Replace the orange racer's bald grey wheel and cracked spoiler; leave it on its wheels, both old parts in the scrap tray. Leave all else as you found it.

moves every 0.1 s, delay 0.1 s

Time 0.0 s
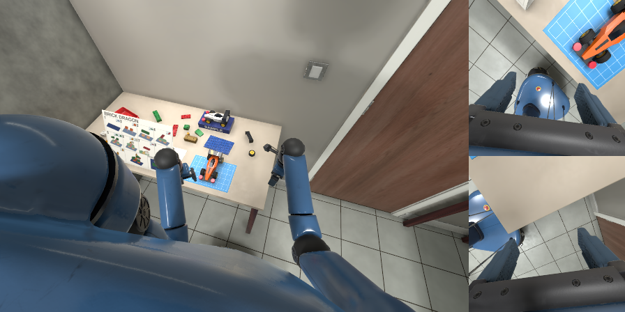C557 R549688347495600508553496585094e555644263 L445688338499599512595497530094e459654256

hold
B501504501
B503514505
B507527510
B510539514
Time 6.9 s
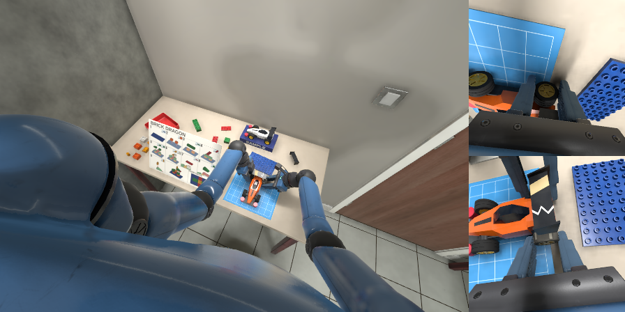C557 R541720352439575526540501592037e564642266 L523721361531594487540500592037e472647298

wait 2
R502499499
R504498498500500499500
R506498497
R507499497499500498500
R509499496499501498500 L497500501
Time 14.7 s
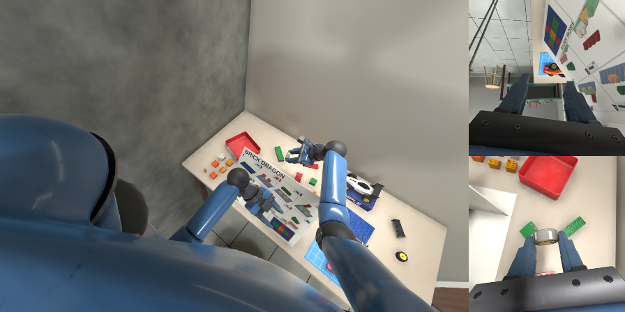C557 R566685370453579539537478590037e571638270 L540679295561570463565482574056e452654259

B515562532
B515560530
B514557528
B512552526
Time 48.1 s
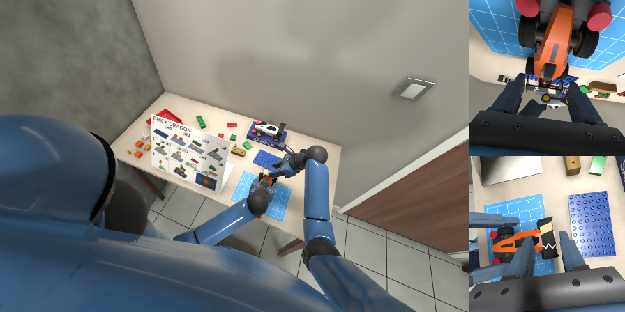C557 R544685351451585521541501591041e562645260 L537692340529570565409500541067e451654261

hold
R498504500500499500500 L500504502
R496509501 L502509504
R495513502 L503513506501500500500
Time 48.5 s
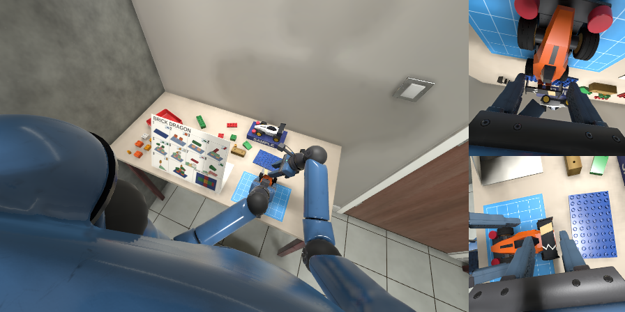C557 R544687352451585521540501592041e562645261 L537694340529570565408500540067e451654261

R495514502501500500500 L504515508
R495513502 L504513508
R496511502 L503511507
R497507501 L502508505
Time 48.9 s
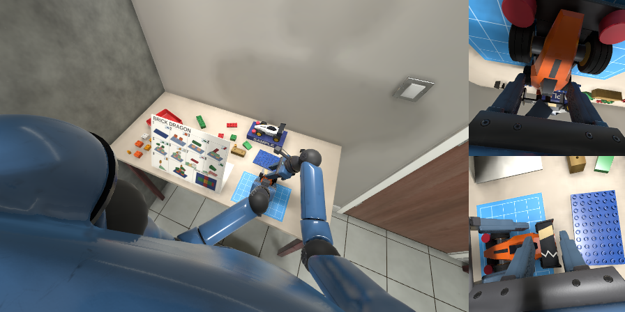C557 R541693352451585521540500592041e561645260 L539700343529570566409500540067e454654263

R498504500 L501504503
R499502500
hold
hold
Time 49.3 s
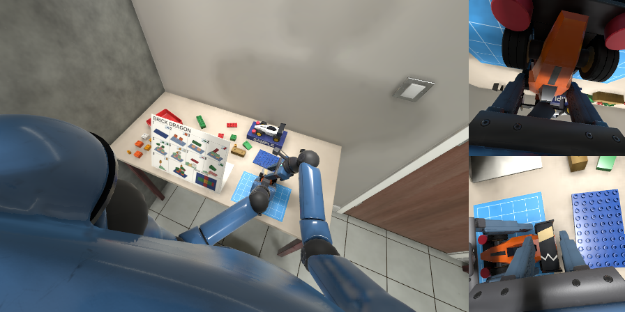C557 R541695353451585521540500592041e561645261 L540702345529570566409500540067e455654263

R500499500500500500460 L500500500500499500460
L500500500500499500460
L500500500500500500460
hold
hold
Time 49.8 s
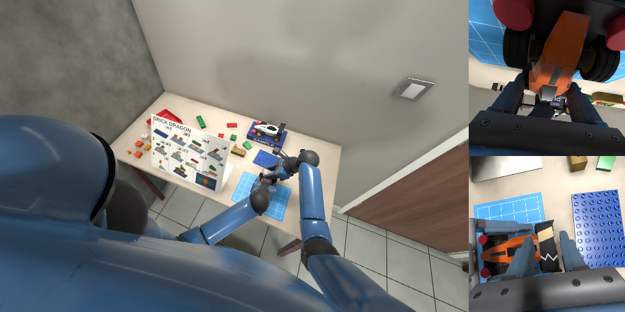C557 R541694353451585521540500592035e561645261 L540702345528570566408500540067e455654264

hold
hold
L500499499500500500460
L500499499500500500460
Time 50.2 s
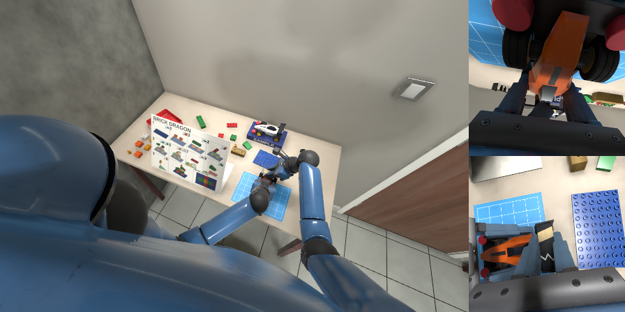C557 R541694353451585521540500592024e561645261 L539702345528570566408500540052e455654264

R500500500 L500499500500500500490
L500499500500500500490
L500499500500500500490
hold
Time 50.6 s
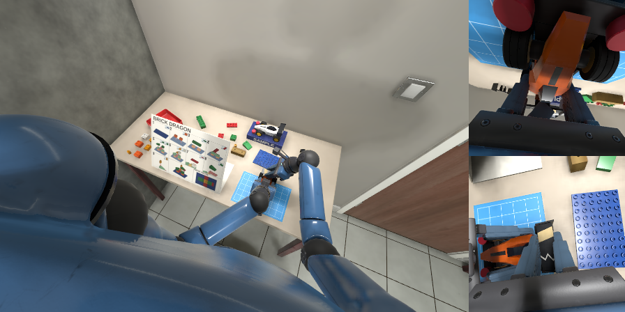C557 R541694353451584521540500592024e561645261 L539702345528570566408500540052e455654264

hold
hold
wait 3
L500499499
hold
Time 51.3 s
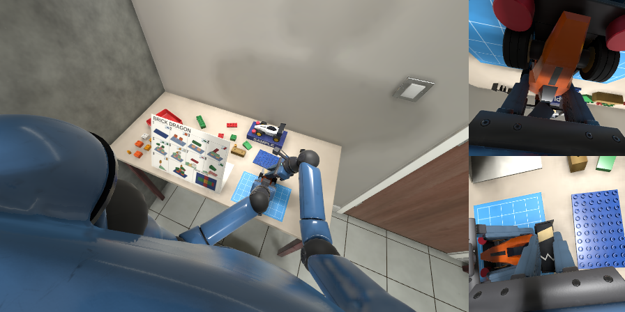C557 R541694353451584521540500592024e561645261 L539702345528570566408500540052e455654264

hold
R500499500 L499502499
R500498501 L499504499499500500500
R499496501 L498507499498500501500
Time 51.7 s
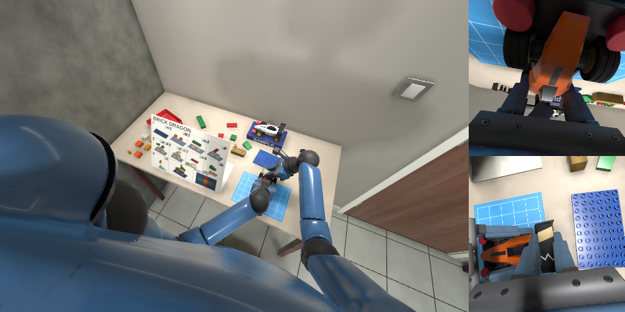C557 R541694353451585521540500592024e561645261 L540702345528570566408500540052e455654264

R500494501501500501500 L498509499
R500492502 L497511498497500502500
R500490502 L496513498
R500488503 L496515498496499502500
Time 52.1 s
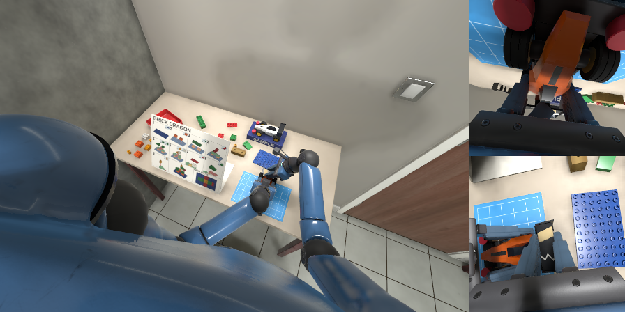C557 R541693353451584521540500592024e561645261 L539702345528570566408500540052e455654264

R501491502501500501500 L496515498
R501495501
R501495501
hold
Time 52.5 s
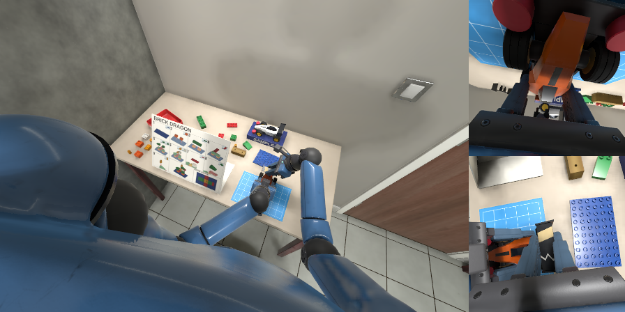C557 R541689354450584522540499592024e561645262 L540702345528570566408500539052e456654265

hold
hold
hold
hold
hold
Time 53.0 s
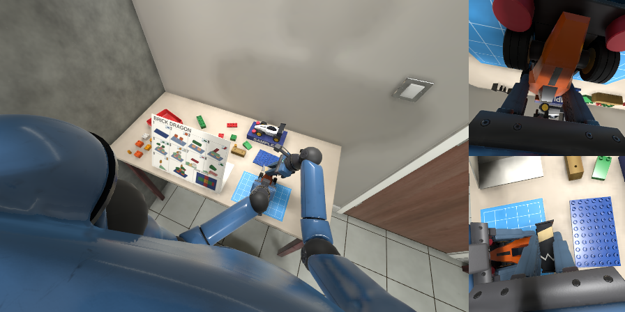C557 R541689354450584522540499592024e561645262 L540702345528570566408500539052e456654265

R501501503
R501502504
hold
hold
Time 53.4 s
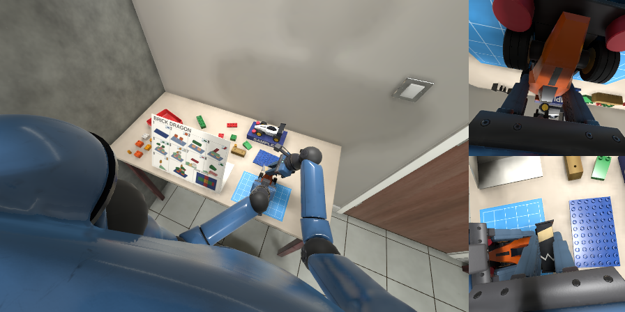C557 R541689354450584522540499592024e561644262 L540702345528570566408500539052e456654265

R501499501 L497513499497500502500
R501497501 L498510499498500502500
R501493502501500500500 L499504499499500501500
R502488502502498500500 L500499500500500500516
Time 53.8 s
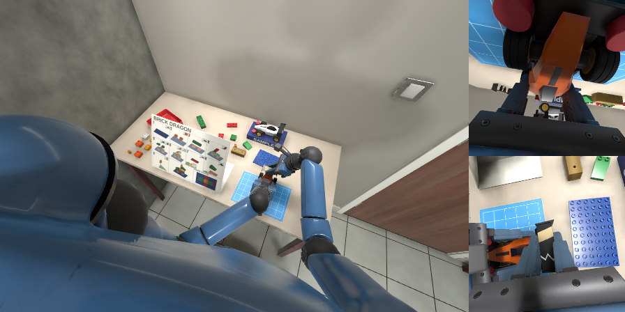C557 R541688354450584522540499592024e561644262 L540702345528570566408500539052e456654264

R506480503507492497500 L500498501501501500500
R510471505513486495500
R511469504516483494500 L500499499
R512471504517482493500
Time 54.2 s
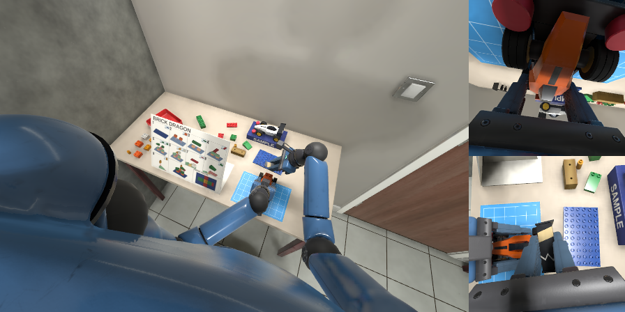C557 R543680355451583526528487595024e562644261 L539701344529569566409500540065e455654263

R512474505517482492500
R512477506517483492500
R512480506517483491500
R512481506516483491500 L500499500
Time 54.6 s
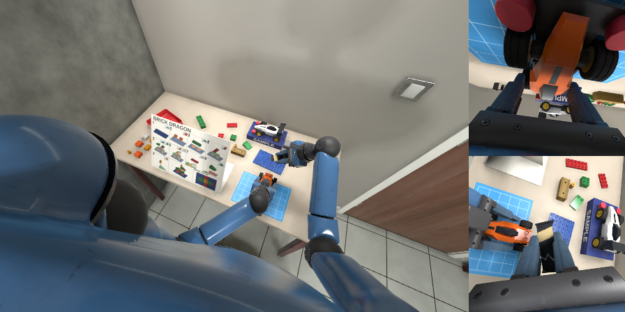C557 R549668357452581534499460592024e564644262 L539701344529569566408500540068e455654263

R512482505516483490500 L499496498
R512483505517483490500 L498492495
R512484505517484489500 L496485491
R513484506516484489500 L494479487
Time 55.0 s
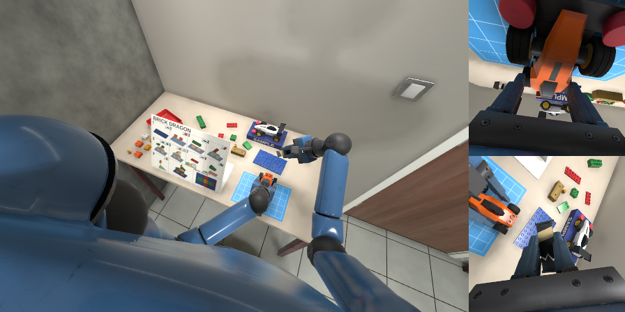C557 R554660360454578542469441575024e565644262 L539700343529569566408500540068e454654263

R513484505516484488500 L492474483499500500500
R512483505516484488500 L492471479499501499500
R512483505515485488500 L490470473498502498500
R511483505514486488500 L488469467496503497500
